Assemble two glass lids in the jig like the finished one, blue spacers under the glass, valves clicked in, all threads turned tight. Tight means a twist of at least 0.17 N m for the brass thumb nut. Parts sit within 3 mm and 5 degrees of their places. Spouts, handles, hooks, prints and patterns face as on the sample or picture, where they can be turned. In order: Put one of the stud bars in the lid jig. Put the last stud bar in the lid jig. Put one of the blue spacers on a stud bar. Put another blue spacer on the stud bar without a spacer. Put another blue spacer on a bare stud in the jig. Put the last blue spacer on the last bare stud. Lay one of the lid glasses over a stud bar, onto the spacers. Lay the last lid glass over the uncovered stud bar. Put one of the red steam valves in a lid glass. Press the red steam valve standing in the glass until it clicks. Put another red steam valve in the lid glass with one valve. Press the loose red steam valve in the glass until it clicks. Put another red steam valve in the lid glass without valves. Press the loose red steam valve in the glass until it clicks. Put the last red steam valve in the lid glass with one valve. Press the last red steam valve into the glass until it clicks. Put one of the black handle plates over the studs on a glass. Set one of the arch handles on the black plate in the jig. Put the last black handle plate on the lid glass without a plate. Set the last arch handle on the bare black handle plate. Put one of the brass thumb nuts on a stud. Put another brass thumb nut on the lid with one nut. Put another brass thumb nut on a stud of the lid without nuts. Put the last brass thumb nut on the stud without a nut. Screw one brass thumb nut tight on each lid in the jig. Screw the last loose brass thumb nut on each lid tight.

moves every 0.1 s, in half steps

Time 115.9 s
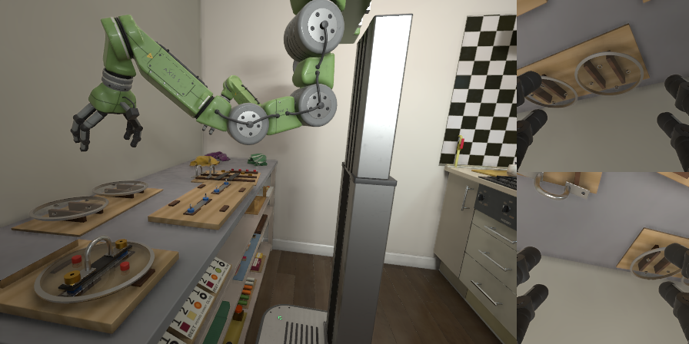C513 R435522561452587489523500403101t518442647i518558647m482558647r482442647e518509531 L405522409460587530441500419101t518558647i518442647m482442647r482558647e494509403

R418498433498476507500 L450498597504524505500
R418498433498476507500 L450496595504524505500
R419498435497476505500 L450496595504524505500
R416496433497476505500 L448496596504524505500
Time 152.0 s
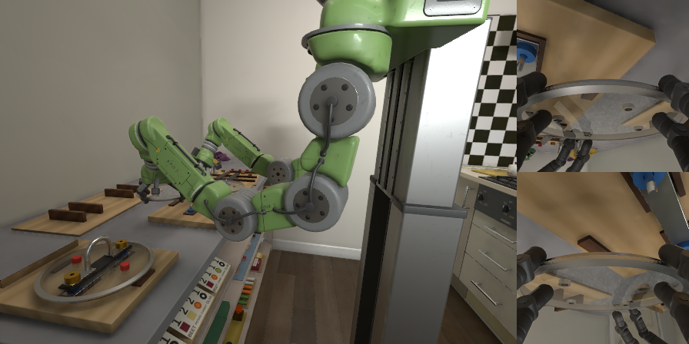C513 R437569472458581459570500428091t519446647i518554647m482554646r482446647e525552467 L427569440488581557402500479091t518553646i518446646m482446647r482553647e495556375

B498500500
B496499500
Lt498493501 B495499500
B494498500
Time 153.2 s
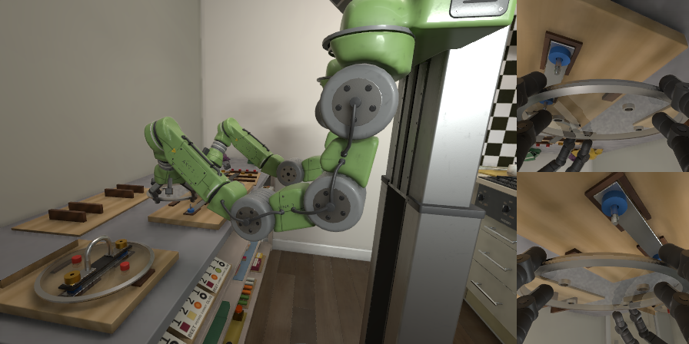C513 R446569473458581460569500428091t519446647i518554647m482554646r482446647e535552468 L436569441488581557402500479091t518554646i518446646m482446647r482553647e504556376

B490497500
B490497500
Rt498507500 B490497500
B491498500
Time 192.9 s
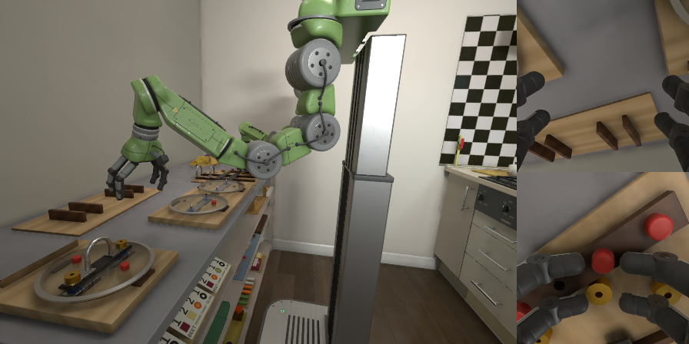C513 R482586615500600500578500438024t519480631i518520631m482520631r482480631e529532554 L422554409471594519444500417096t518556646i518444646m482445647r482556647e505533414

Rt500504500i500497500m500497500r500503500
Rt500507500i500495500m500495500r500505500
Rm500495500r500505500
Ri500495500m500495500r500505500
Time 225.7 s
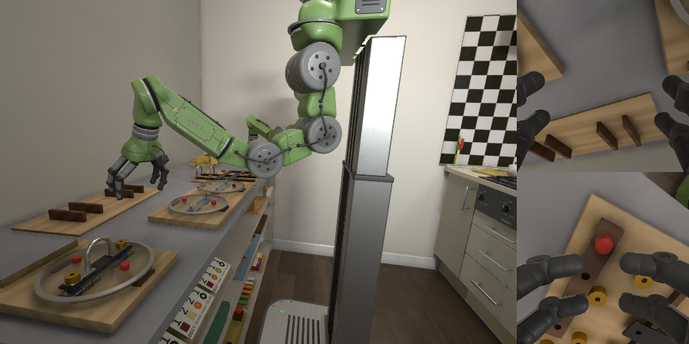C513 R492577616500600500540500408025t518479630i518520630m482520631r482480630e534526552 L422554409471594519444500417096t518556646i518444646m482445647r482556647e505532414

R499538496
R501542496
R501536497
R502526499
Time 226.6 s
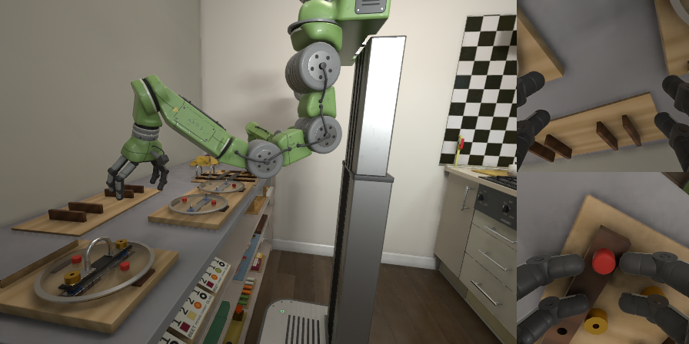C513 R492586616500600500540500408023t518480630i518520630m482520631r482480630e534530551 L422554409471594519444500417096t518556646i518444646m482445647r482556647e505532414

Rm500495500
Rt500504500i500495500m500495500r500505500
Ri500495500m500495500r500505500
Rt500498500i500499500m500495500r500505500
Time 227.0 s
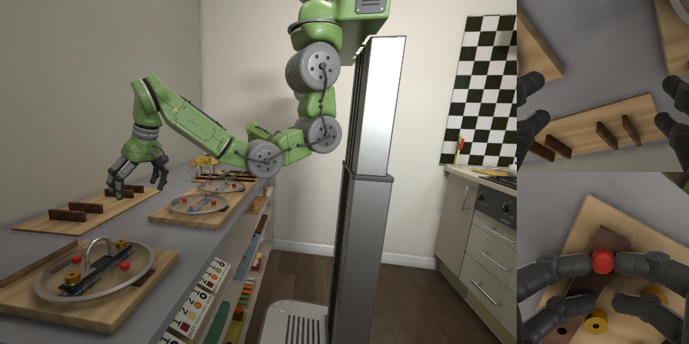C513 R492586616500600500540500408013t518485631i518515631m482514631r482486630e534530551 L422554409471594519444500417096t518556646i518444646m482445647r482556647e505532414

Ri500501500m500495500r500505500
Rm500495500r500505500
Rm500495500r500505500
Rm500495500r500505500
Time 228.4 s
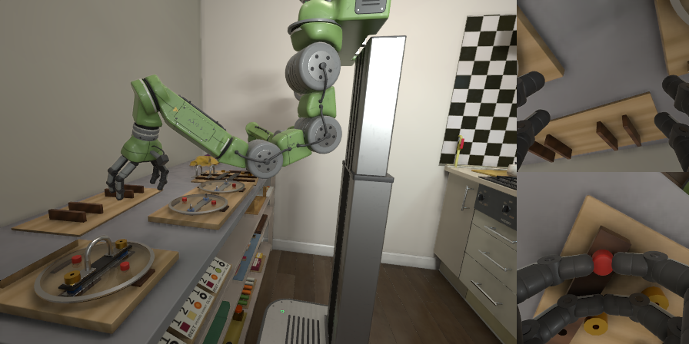C513 R492586616500600500540500408011t518487630i518514630m482506630r482494629e534531551 L422554409471594519444500417096t518556646i518444646m482445647r482556647e505532414

hold
hold
R499480496
R497462491
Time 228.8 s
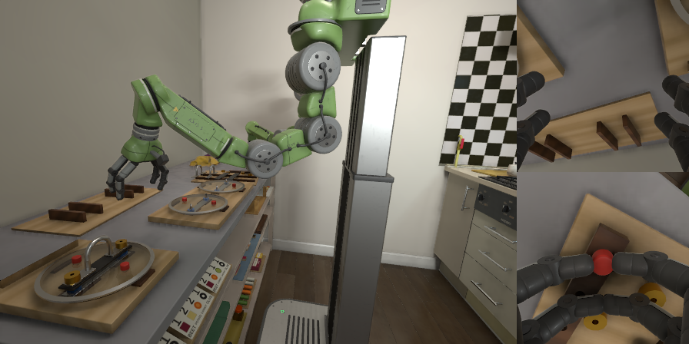C513 R492585615500600500540500408011t518487630i518514630m482506630r482494629e534530551 L422554409471594519444500417096t518556646i518444646m482445647r482556647e505532414

R484456465500502500500
R469464439
R459474417
R453484404500502500500
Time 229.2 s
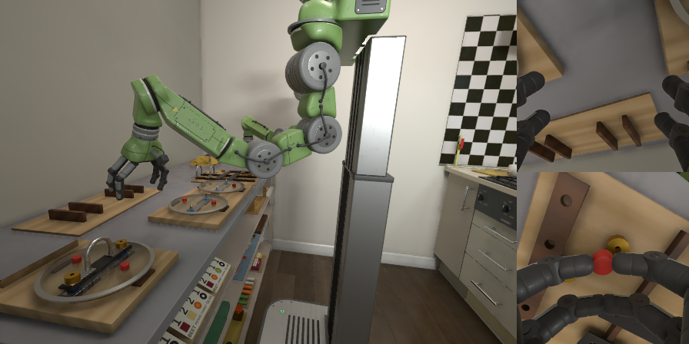C513 R485577602500600501539501408011t518487630i518514630m482506630r482494629e534528545 L422554409471594519444500417096t518556646i518444646m482445647r482556647e505532414

R449490399497504499500
R450492401497504499500
R450492401
R450492401498502501500
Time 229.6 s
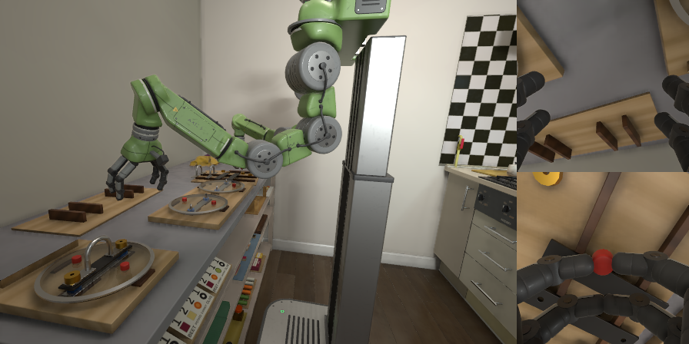C513 R474575581501600501537501407011t518487630i518514630m482506630r482494629e534526535 L421554409471594519444500417096t518556646i518444646m482445647r482556647e505532414

R449492399
R451492398498504501500
R452492400
R450490401498502501500
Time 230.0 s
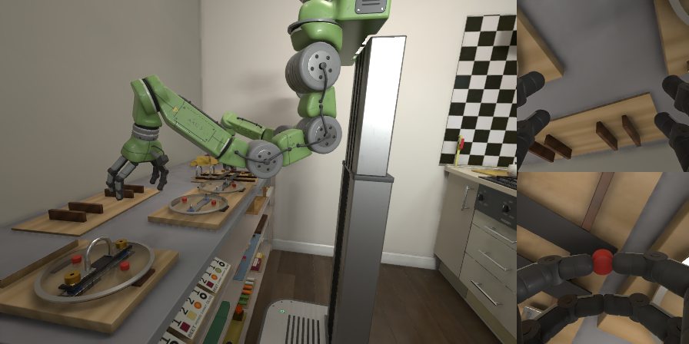C513 R463574559501600501535501406011t518487630i518514630m482506630r482494629e533524529 L422554409471594519444500417096t518556646i518444646m482445647r482556647e505532414

R450492401498502501500
R450492401
R448494402498502501500
R450498403498504501500
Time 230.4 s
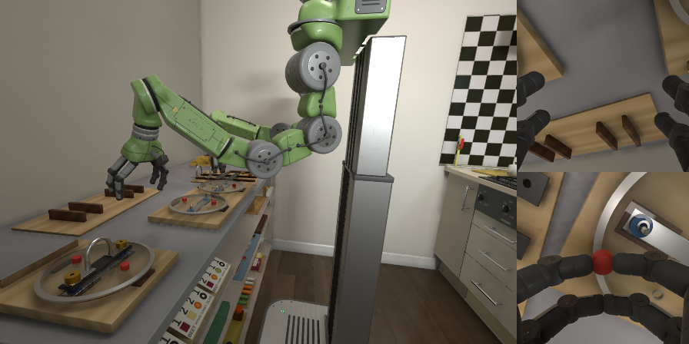C513 R452573538501600501534500406011t518487630i518514630m482506630r482494629e528522524 L421554409471594519444500417096t518556646i518444646m482445647r482556647e505532414

R454502408
R459504415499502503500
R467504433499502503500
R479506456
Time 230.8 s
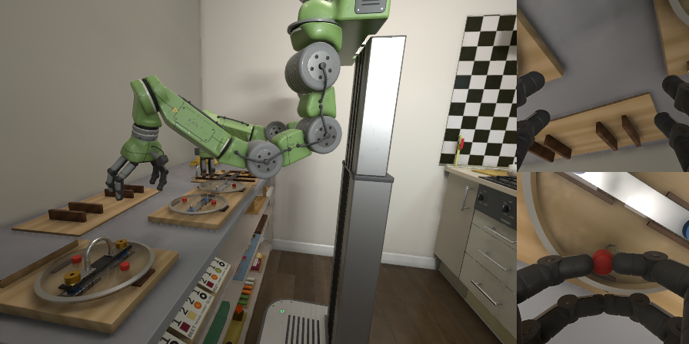C513 R444574522500600501532501405011t518487630i518514630m482506630r482494629e521520520 L421554409471594519444500417096t518556646i518444646m482445647r482556647e505532414

R489502479
hold
hold
hold
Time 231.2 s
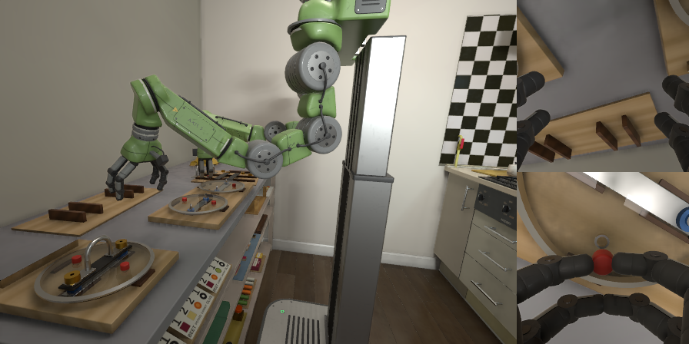C513 R443574520500600500532500405011t518487630i518514630m482506630r482494629e519520519 L421554409471594519444500417096t518556646i518444646m482445647r482556647e505532414

hold
hold
R503500503
hold
hold
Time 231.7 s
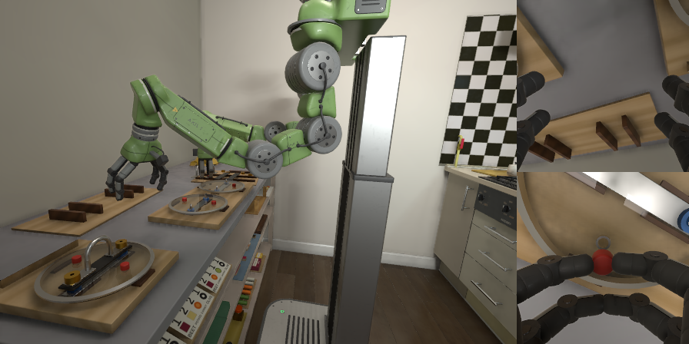C513 R443574520500600500532500405011t518487630i518514630m482506630r482494629e520520519 L421554409471594519444500417096t518556646i518444646m482445647r482556647e505532414

hold
R503506501
R504514501
R507518502
R507518502e503516501
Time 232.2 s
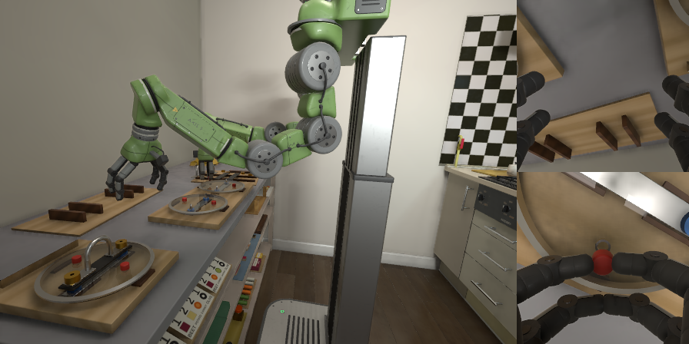C513 R443577520500600500532500405011t518487630i518514630m482506630r482494629e520521519 L421554409471594519444500417096t518556646i518444646m482445647r482556647e505532414

R505514503e500516500 Le497500499
R503512501
R503510501
R502510499
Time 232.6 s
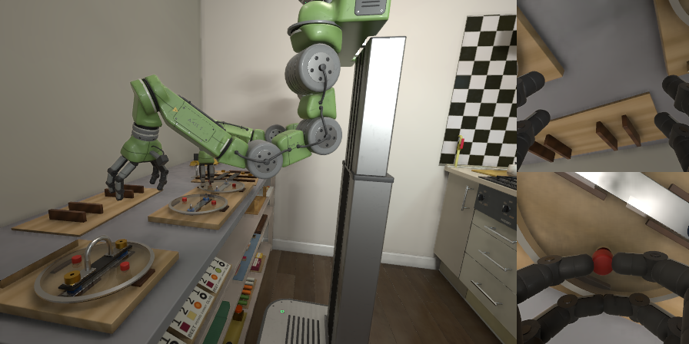C513 R444580520500600500532500405011t518487630i518514630m482506630r482494629e521524519 L421554409471594519444500417096t518556646i518444646m482445647r482556647e505532414

R502510499
R502514499
R503514501
hold
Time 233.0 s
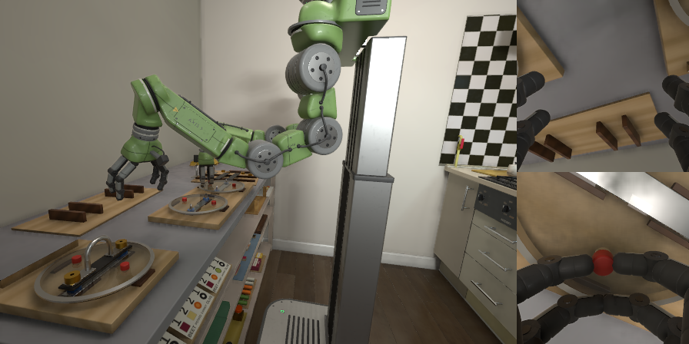C513 R443581520500600500532500405011t518487629i518514630m482506630r482494629e520524519 L422554409471594519444500417096t518556646i518444646m482445647r482556647e505532414

hold
hold
R503502501t501511494i499480488m500483488r500517488
R503500501i499481489m500484489r500516489
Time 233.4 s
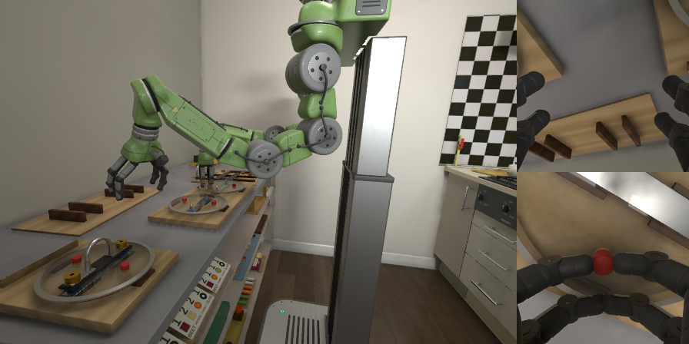C513 R443581520500600500532500405011t518487629i518514630m482506630r482494629e520524519 L422554409471594519444500417096t518556646i518444646m482445647r482556647e505532414

R503500501t500504498i500493497m500494497r500506497
Rt499500500i500501500m500501501r500499501
Rt499499500m500502500r500498500
R503500501t500498500i500502500m500502500r500497500
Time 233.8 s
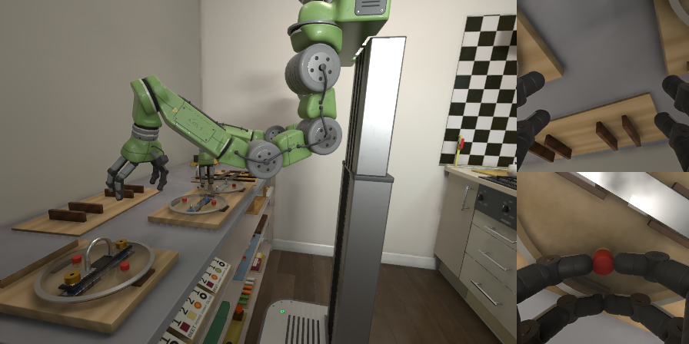C513 R443581520500600500532500405013t518486630i518515630m482507630r482493630e520524519 L421554409471594519444500417096t518556646i518444646m482445647r482556647e505532414

Rt500497500i500502500m500502500
Rt500494500i500506500m500507500r500493500
Rt500494500i500507500m500511500r500489500
Rt500497500i500504500
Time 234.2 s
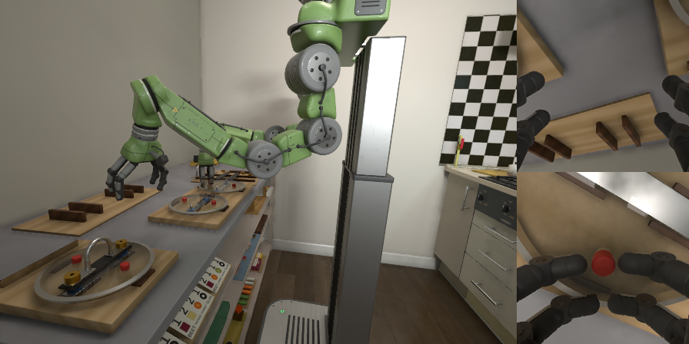C513 R443581520500600500532500405024t518480630i518520630m482513630r482487630e521524519 L421554409471594519444500417096t518556646i518444646m482445647r482556647e505532414

Rt500500501i500500501r500493501
Ri500498500r500497501
Ri500498500
R503496501
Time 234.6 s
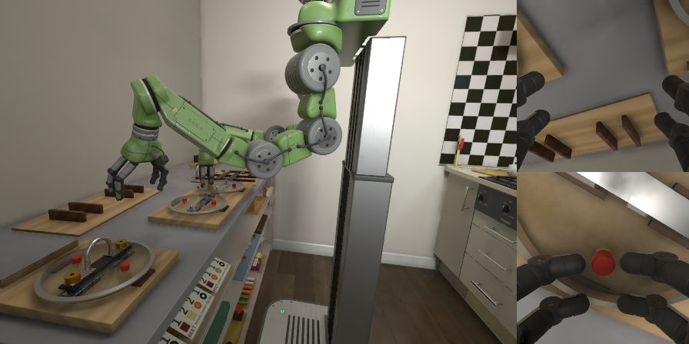C513 R443581520500600500532500405024t518480631i518520631m482519630r482481630e521524519 L421554409471594519444500417096t518556646i518444646m482445647r482556647e505532414

R503486501
R503476501t500503500i500497500m500498500r500503500
R502476499t500505500i500495500m500496500r500505500
R502482499i500495500
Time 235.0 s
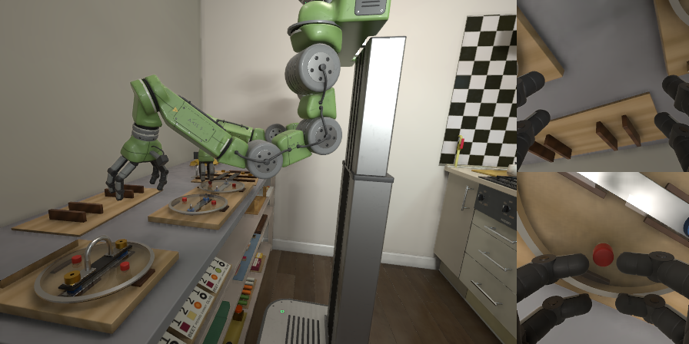C513 R443578520500600500532500405019t518483631i518518631m482517630r482483631e521523519 L421554409471594519444500417096t518556646i518444646m482445647r482556647e505532414

R501490502t500504500i500495500m500496501r500505500
Rt500503500i500495500m500496500r500505500
R503500501t500503500i500495500m500495500r500505500
Rt500503500i500495500m500495500r500505500
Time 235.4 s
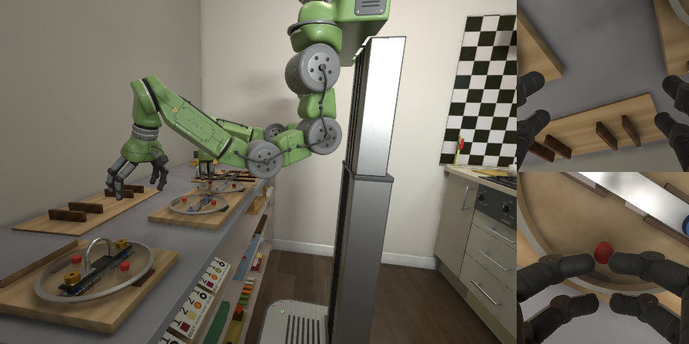C513 R443577521500600500532500405008t518488631i518511631m482512630r482489631e520522519 L421554409471594519444500417096t518556646i518444646m482445647r482556647e505532414

R502502499t500504500i500495500m500495500r500505500
Rt500504500i500495500m500495500r500505500
R503504501t500504500i500495500m500495500r500505500
R503506501t500504500m500496500r500503500
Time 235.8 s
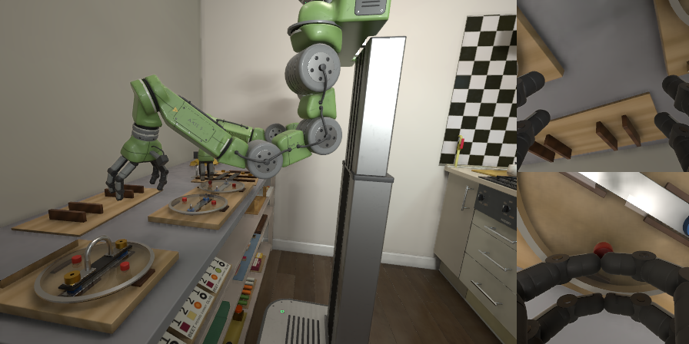C513 R443577520500600500532500405000t518492631i518506631m482507631r482494631e520522519 L421554409471594519444500417096t518556646i518444646m482445647r482556647e505532414

R503512501t500500499i500499499m500499499r500501499
R503518501t500505496i500491494m500491494r500509494
R504520501t500502498i500495497m500495497r500505497
R504526501t500509495i500486492m500486491r500515491
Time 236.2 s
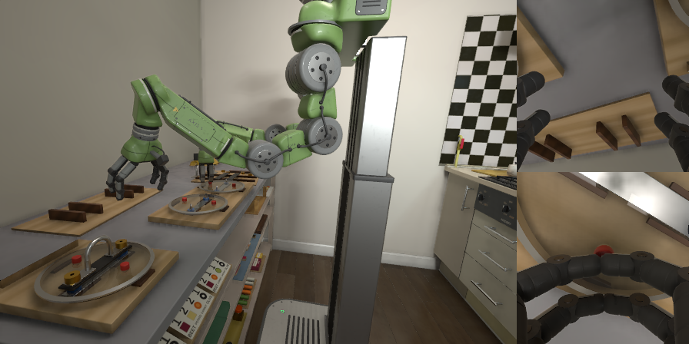C513 R443579521500600501532501405000t518493629i518505629m482506630r482495630e520523519 L422554409471594519444500417096t518556646i518444646m482445647r482556647e505532414

R504534501t500515491i500478485m500477483r500524482
R504536501t500518487i500474479m500472476r500528475
R506542500t500518489
R506550500i500474481r500527476
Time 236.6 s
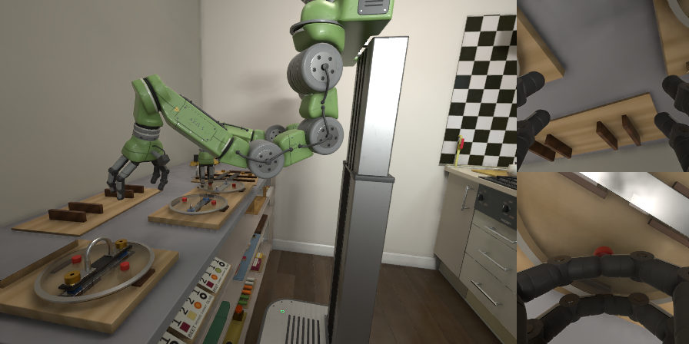C513 R443581520499600501532501405000t518494626i518505626m482506630r482496630e520524519 L422553409471594520444500417096t518556646i518444646m482445647r482556647e505532414

R507550502
Ri500473483m500473477
Rt500517491
Ri500473483
R506544500i500474484r500527477
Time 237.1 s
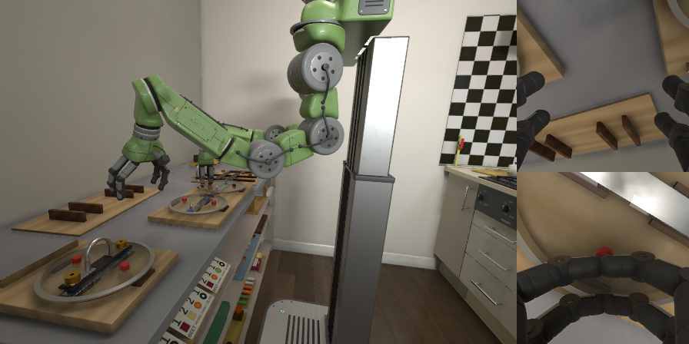C513 R443581521500600501532501405000t518494626i518505626m482506630r482496630e519524519 L422553409471594520444500417096t518556646i518444646m482445647r482556647e505532414

R506524500t500510496i500482491m500481485r500518485
R504500501t500496502i500500501m500499496r500500496
R503486501t500487505i500514504m500513501r500486501
R502472499t500486504i500516503m500515501r500485501
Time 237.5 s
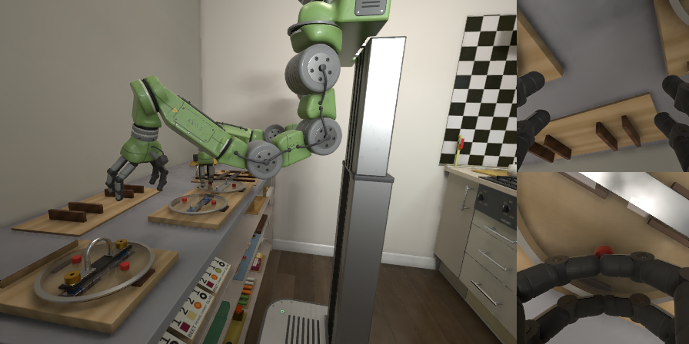C513 R443580521501600501532500405001t518490629i518507628m482508628r482493629e520523519 L421554409472594519444500417096t518556646i518444646m482445647r482556647e505532414

R504464499t500490502i500514503r500487502
R506468500
R504482501
hold
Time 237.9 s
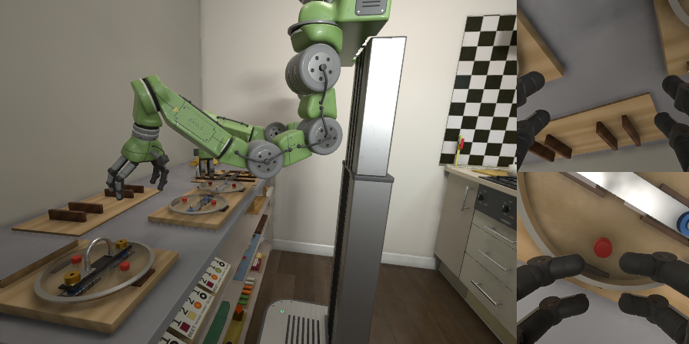C513 R444574520500600500532500405024t518480631i518520631m482520630r482480631e520521519 L422553409471594519444500417096t518556646i518444646m482445647r482556647e505532414

hold
hold
R506494513500494500500t500498500i500502500m500502500r500498500
R513490527500486500500t500494500i500506500m500506500r500494500
